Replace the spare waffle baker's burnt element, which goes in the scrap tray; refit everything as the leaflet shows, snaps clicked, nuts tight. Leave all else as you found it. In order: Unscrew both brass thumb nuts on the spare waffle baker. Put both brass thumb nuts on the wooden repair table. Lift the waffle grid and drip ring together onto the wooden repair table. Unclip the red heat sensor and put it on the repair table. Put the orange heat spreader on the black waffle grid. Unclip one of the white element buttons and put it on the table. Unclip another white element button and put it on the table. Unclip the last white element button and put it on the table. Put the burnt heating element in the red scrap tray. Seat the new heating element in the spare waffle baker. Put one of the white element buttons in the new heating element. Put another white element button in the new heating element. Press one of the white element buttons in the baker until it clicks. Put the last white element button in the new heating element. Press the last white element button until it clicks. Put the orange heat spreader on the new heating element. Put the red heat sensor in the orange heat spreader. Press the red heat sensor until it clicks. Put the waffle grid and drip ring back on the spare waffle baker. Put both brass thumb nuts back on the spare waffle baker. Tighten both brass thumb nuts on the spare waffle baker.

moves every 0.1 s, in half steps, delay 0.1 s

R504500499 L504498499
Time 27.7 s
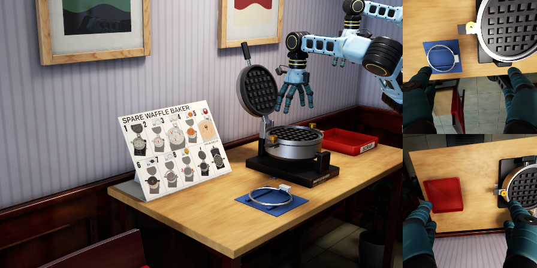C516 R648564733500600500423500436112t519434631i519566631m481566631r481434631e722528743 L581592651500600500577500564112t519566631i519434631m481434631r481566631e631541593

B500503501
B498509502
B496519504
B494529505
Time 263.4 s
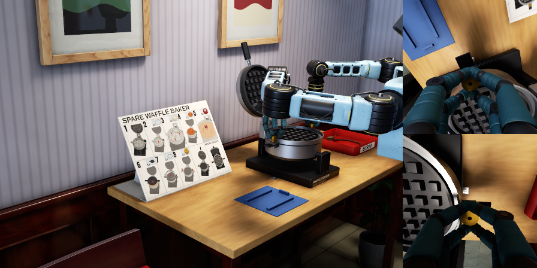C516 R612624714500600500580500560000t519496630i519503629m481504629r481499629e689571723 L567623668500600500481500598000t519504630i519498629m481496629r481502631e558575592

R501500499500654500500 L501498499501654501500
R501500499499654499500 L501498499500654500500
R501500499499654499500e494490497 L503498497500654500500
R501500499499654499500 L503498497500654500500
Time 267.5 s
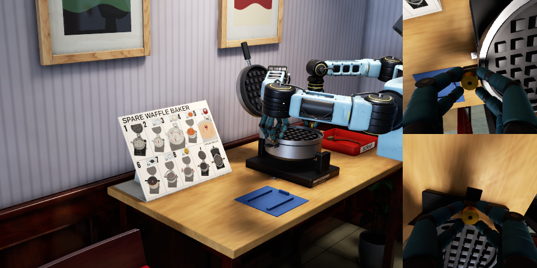C516 R612623714500600500594500466018t518483631i519517631m481517631r481483631e689570723 L567623669500600500571500571018t519517631i519483631m481482631r481517631e559574592

R501498499500344500500 L501498499500344500500
R503500500500344500500 L501498499500344500500
R501500499500344500500 L501500499500342500500
R501500499501344501500 L501500499500342500500
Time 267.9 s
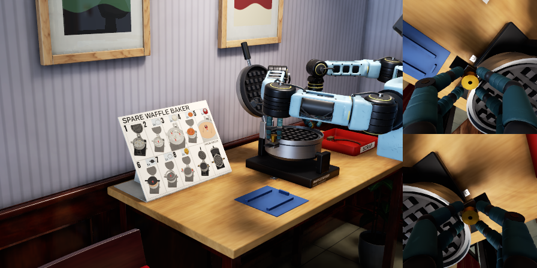C516 R612623714500600500589500546018t518483631i519517631m481517631r481483631e688571723 L567623668500600500496500600018t519517631i519483631m481482631r481517631e558574592

R501498499501344501500e497502500 L501500499500342500500
R501498499501342501500 L501498499500344500500
R501498499500342500500 L501498499500344500500
R501500499500344500500 L501498499500344500500
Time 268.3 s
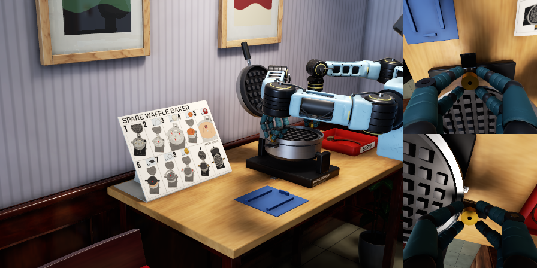C516 R612623714500600500526500597018t518483631i519517631m481517631r481483631e689572723 L567623669500600501423500564018t519517631i519483631m481482631r481517631e558573592

R501500499500344500500 L501500499499344499500
R501500499500344500500 L501500499499344499500
R503498497500344500500 L503500497499344499500
R503498497500344500500 L503498497500342500500e501490501
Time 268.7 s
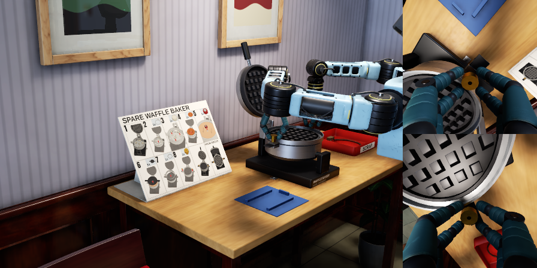C516 R612623714500600500446500584018t518483631i519517631m481517631r481483631e688573723 L567623669500600500401500487018t519517631i519483631m481482631r481517631e559573592

R501498499500344500500 L501498499500342500500
R501500499500350500500 L501498499500350500500
R501500499500390500500 L501500499500390500500
R501500499500434500500 L501498499500434500500
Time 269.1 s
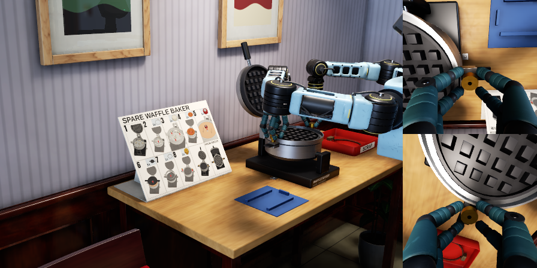C516 R612623714500600500402500519018t518483631i519517631m481517631r481483631e688574723 L567623668500600500442500419018t519517631i519483631m481482631r481517631e559572592

R501498499
hold
hold
hold
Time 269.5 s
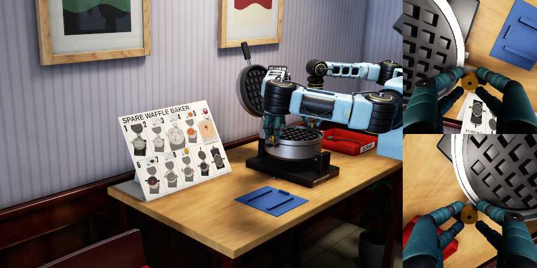C516 R612623714500600500400500500018t518483631i519517631m481517631r481483631e688574723 L567623669500600500459500409018t519517631i519483631m481482631r481517631e559572592

Rt500505500i500495500m500496500r500504500 L501500499500502500500t500495500i500505500m500506500r500495500
R501498499501502501500
Ri500495500m500496500r500504500 L501500499500504500500i500505500m500506500r500495500
R504500499500504500500t500505500i500495500m500495500r500504500 Lt500495500i500505500m500506500r500495500
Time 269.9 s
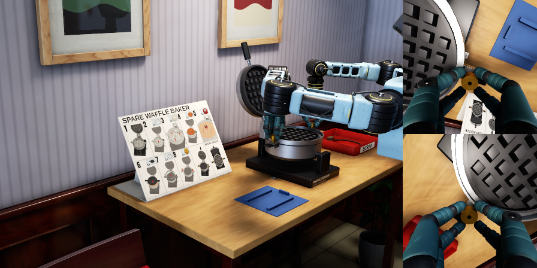C516 R612623714500600500400500500010t518487631i519513631m481514631r481486631e688574723 L567623669500600500458500409010t519513631i519487631m481487631r481513631e559572592

R504500499500506500500t500505500i500495500r500504500e496494499 L501500499500506500500t500495500i500505500m500506500r500495500
R503500497500516500500t501500500i500495500m500496500r500504500 L501500499500516500500t500495500i500505500m500506500r500495500
R501498499500554500500t500498500i500499500m500495500r500504500 L501500499500554500500t500495500i500505500m500501499r500499500
R501498499500596500500r500504500 L501498499500596500500t500499500i500501500m500503499r500498499
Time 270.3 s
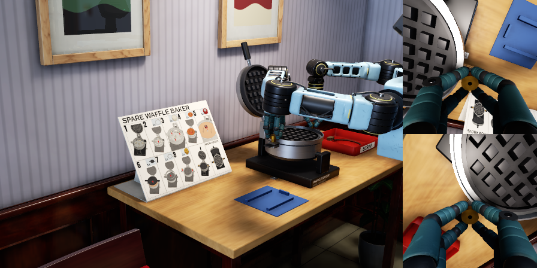C516 R612623714500600500400500509005t519488631i519510631m481510631r481490631e689573723 L567623669500600500450500413001t519508631i519491632m481491632r481510632e559572593

R501498499500630500500i500501500m500495500r500504500 L501500499500630500500t500496498i500508497m500510496r500490496
R501500499500648500500m500496500r500505500 L501498499500648500500t500492495i500514492m500516492r500483491
R501500499500654500500t500504498i500495498m500496498r500504498 L501498499500654500500t500488493i500520489m500521489r500479489
R501500499500656500500t500509497i500487495m500489494r500510495e499492499 L500498497501656501500t500489494m500519490r500481490e500502503
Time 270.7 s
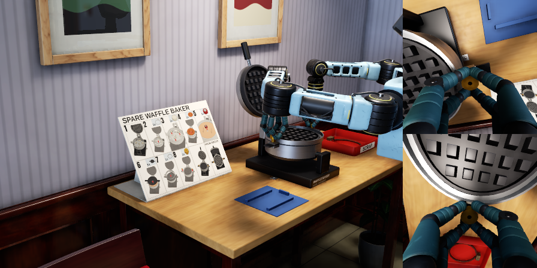C516 R612623714500600500431500572006t518488631i519510631m481507632r481494631e688573723 L567623669500600500406500467000t519504629i519495630m481497630r481505630e559573593

R503498497500656500500t500513495i500481491m500482490r500516491 L500498497501656501500t500491496i500516491m500516491
R503498497500656500500t500512495i500481491m500481490r500517491 L500496497501656501500
R501498499500656500500t500511495m500481490r500517491 L500496497500658500500
R501496499500658500500i500485492 L501496499500658500500
